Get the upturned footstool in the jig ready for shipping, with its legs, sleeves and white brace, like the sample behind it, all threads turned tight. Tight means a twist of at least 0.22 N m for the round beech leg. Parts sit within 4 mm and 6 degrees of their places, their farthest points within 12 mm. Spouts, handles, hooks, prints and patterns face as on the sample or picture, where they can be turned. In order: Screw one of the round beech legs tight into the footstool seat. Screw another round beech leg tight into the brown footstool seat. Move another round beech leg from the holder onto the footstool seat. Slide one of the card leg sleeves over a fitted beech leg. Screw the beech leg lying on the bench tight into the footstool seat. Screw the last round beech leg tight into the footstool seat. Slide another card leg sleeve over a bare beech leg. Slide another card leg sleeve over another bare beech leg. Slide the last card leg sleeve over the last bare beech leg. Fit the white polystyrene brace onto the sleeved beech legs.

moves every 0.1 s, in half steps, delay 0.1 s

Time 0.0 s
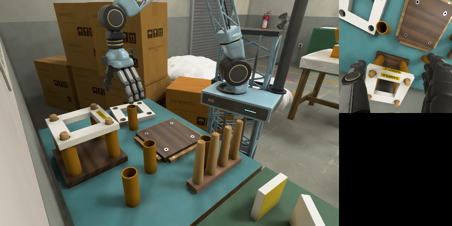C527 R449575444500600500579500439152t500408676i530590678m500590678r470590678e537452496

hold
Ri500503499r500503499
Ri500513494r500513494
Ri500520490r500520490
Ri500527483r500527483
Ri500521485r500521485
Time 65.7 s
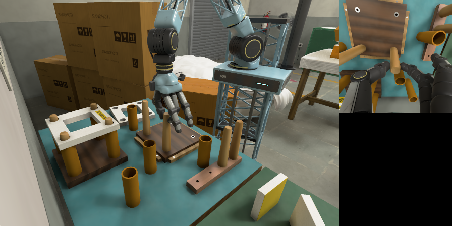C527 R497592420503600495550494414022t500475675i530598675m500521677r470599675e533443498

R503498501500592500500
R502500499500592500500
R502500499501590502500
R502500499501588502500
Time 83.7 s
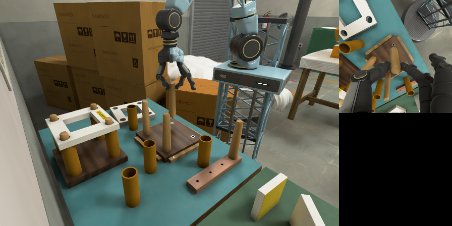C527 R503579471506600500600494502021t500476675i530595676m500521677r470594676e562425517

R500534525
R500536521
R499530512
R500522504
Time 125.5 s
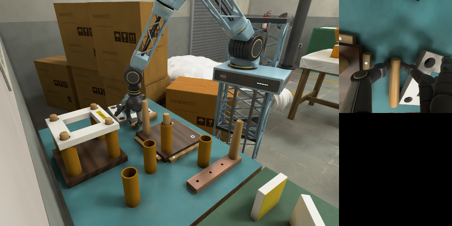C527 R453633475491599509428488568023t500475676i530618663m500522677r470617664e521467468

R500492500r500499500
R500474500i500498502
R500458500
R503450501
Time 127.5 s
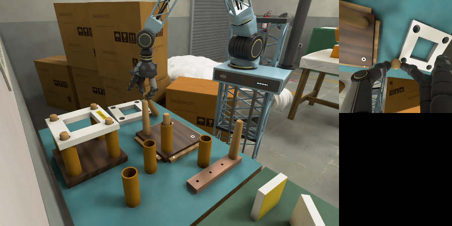C527 R470598493495600504428494569023t500476676i530611668m500522677r470609670e545438490

R532492535
R527496529
R523500522
R521502518
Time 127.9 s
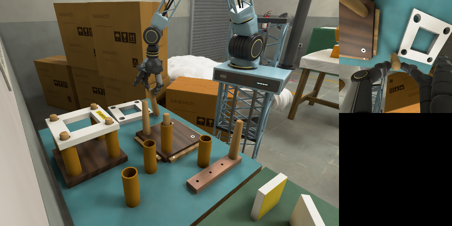C527 R477595501495600504428494569022t500476675i530612668m500522677r470615665e550434494

R519502519
R516502518
R512502514m500495499
R505502506m500496500
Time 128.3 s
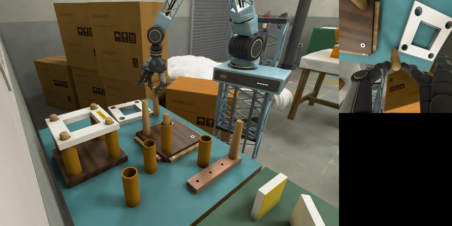C527 R482596505495600504427494569022t500477675i530612668m500522677r470616665e552432497

Rm500497500
R500500500
Rr500501499
R501500502
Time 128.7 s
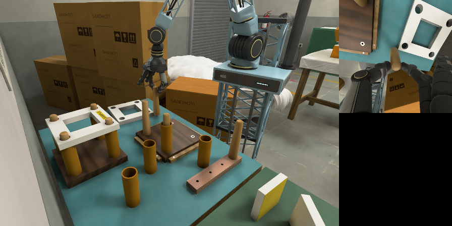C527 R482596505496600504428494569021t500477675i530612668m500521678r470616665e552432497

R504500507
R506500511
R507500512
R505500509
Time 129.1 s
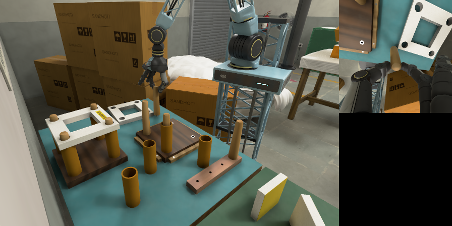C527 R483596507496600504428494569021t500477675i530612668m500521678r470613667e552432498

hold
Rt500502500m500497499
hold
hold
Rt500504499i500503497m500493498r500502498
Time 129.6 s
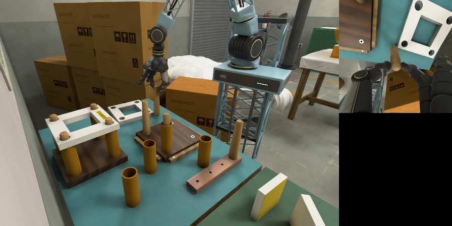C527 R483596508496600504428494569021t500477675i530612668m500521678r470613667e552432499

Rt500505498i500501500m500491497r500499500
Ri500499501r500498501
Rt500506498i500498501m500491497r500499501
Ri500497502r500501499
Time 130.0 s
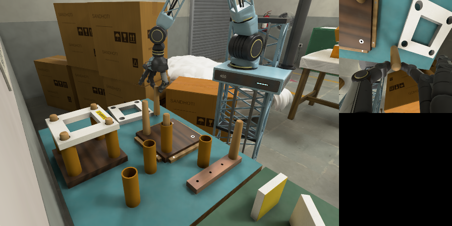C527 R483596508496600504428494569019t500478675i530611668m500520678r470608670e552432498

Ri500497502
Ri500496502
R500492500r500503498
R500476500i500497502
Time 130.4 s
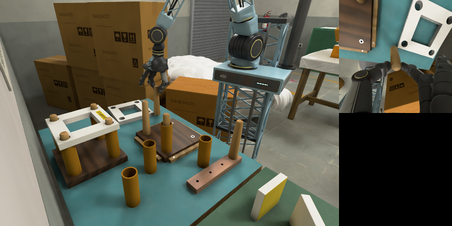C527 R483596508496600504428494569019t500478675i530607671m500520678r470604673e552432498

R502462499500492500500i500495503
R503456496500480500500
R504458491500458500500i500498501
R509464482500430500500t500507498i500499500m500489496
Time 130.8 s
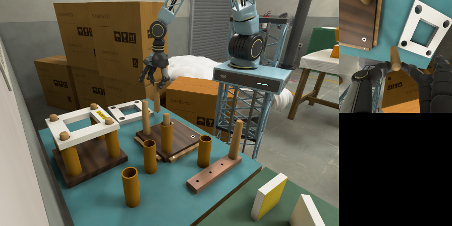C527 R484589508495600504423494563019t500478675i530602674m500520678r470604673e558429501

R513474477500412500500t500509497m500486495
R515484472500408500500t500510497i500498500m500483494
R514490470500410500500t500512496i500497501m500481493
R513492468500410500500t500513496i500496502m500480492
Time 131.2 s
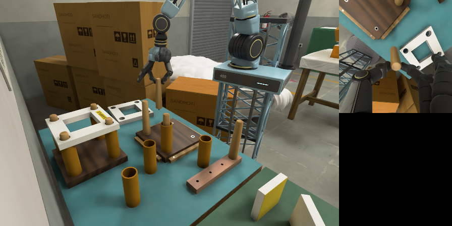C527 R486583503494600501401493509018t500478675i530600674m500519677r470604673e565425508

R515494467499410498500t500513495i500496502
R515494467499410498500t500513495m500480492
R515494467500410500500
R515496469500410500500
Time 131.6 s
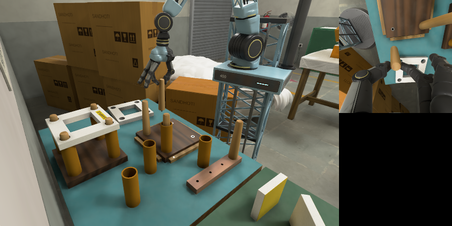C527 R489582496495600497417494444017t500479675i530596676m500519677r470605673e566424512

R517496468500410500500
R515496467499410498500
R515494467499408498500
R515494465500406500500
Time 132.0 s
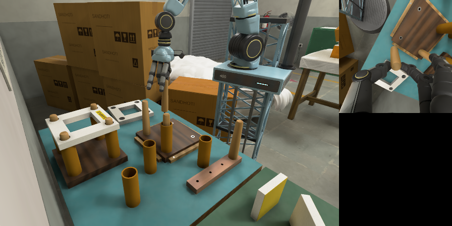C527 R493581489498600495471494404017t500479675i530595676m500519677r470605672e567424514

R515496465500404500500
R515496465499404498500
R517496464499402498500
R516494462500402500500
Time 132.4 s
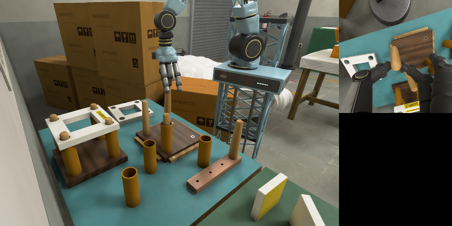C527 R497580480503600495550494414017t500479675i530595676m500519677r470605672e565424514

R516494462500400500500
R516494462499402498500
R517496464499420498500
R516496467498444501500
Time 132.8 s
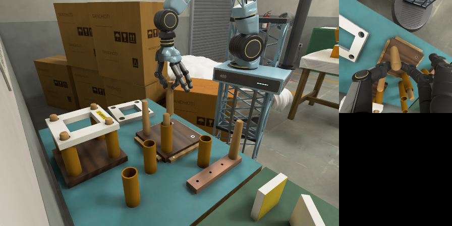C527 R500579473506600498592494462017t500479675i530595676m500519677r470605672e564425514

R512496476498470501500
R504498491
hold
hold
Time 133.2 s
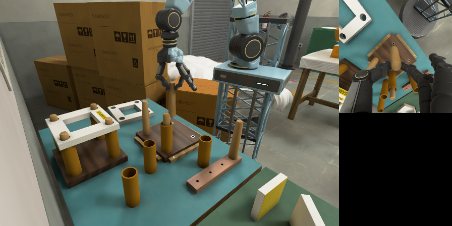C527 R502578468506600499599494489017t500479675i530595676m500519677r470605672e564425513

hold
hold
hold
R499512512502500499500
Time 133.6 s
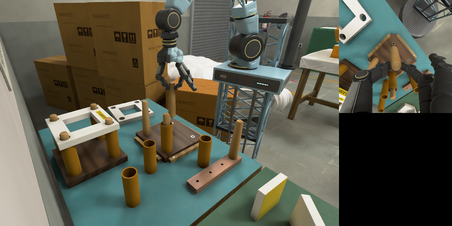C527 R502578468506600499599494488017t500479675i530595676m500519677r470605672e564425514

R500526522504500500500
R500536522
R502536517503500501500
R503530510
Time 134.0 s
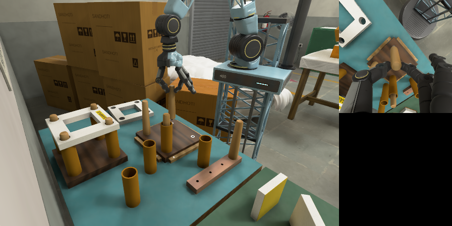C527 R502584472506600501599494488017t500479675i530595676m500519677r470605672e561426513

R502520504
R500516500
R500516500
R500516500
